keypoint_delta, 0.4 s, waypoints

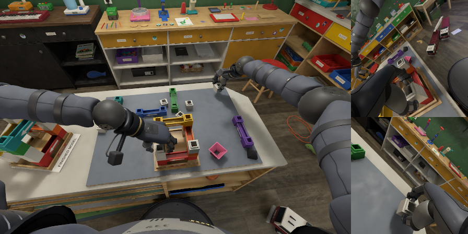R 237 537 614, 0 100 0, -32 0 95, 30, tips 15 23 124, 25 67 125, 7 69 125, -10 42 56, -22 41 51. L -53 468 212, 1 100 2, -99 1 -10, 45, tips 14 -16 124, 24 -76 125, 6 -75 125, -10 -42 57, -22 -40 53. Base. Head 4 53. Camera 610, 0 80 60, 100 0 0

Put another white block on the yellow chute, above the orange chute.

R450440431495500511505500485t503524493i498486496m499489496r499501499l501499501 L499450531497500498507500498t501501500i500497500m500497500r500501505l501501505 B500500500 E499500
